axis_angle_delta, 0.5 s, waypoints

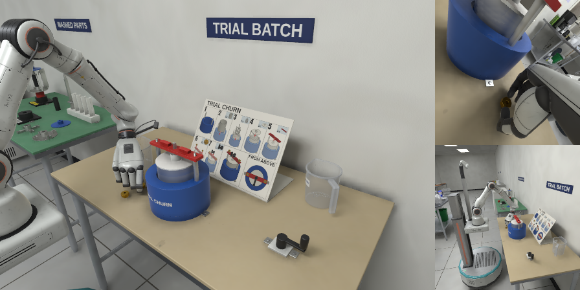R 483 -43 6, 0 0 -100, -61 -79 0, 15, tips 24 41 155, 25 93 157, 9 62 105, -14 57 94, -30 55 85. Base. Camera -45 -884 641, 69 58 -44, 63 -78 -3

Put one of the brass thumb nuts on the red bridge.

position: 0.0 0.0 0.0; gripper: 1.1; thumb: 0.0 0.4 -0.1; index: 0.1 -0.8 -0.2; middle: 0.0 0.0 -0.1; ring: 0.0 0.0 -0.1; little: 0.0 0.0 -0.1
base: 0.0 0.0 0.0
